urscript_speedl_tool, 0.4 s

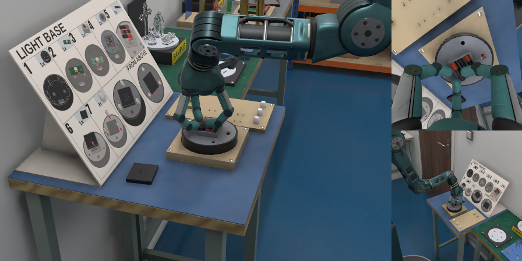R 9 552 951, 0 100 0, 22 0 -97, 19, tips 0 -18 136, 15 9 136, -15 9 137. Base. Camera 1424, 0 51 86, 100 0 0

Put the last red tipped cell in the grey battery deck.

speedl(in_tool([0.009, 0.004, -0.027, -0.05, 0.09, -0.01]), a=5)
rq_move(219)
set_thumb([0.000, 0.000, 0.000])
set_index([0.000, 0.000, 0.000])
set_middle([0.000, 0.000, 0.000])
set_base([0.000, 0.000, 0.000])
